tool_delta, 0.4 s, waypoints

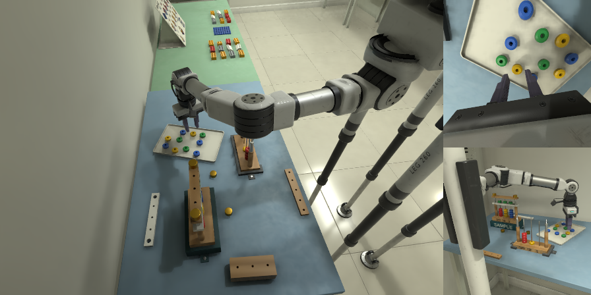R -146 666 715, 0 100 0, -85 0 -53, 34. Base. Camera 1521, -3 75 67, 100 4 0

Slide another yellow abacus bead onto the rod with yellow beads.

R500500534500500500500 B500500500
